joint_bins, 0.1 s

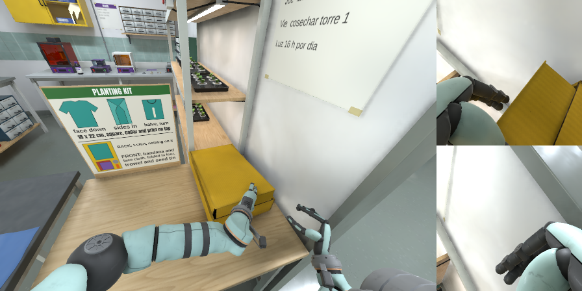R joints -51 0 13 136 24 25 56, 238 -399 983, 99 14 5, 11 -93 36, 31, tips 6 3 104, 16 49 107, 2 45 104. L joints 79 -10 -91 74 6 -61 112, 371 -330 904, 39 -46 -80, -52 61 -60, 81, tips 12 10 103, 18 -89 104, 3 -90 105. Torso joints 259. Base. Head -27 30. Camera 129 -43 1402, 71 -39 -58, -45 -89 5

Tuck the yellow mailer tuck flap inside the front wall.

128 128 128 128 128 128 128 100 128 128 128 128 128 128 128 128 128 127 128 128 129 128 127 128 255 128 128 128 128 128 128 128 128 128 128 128 128 128 128 128
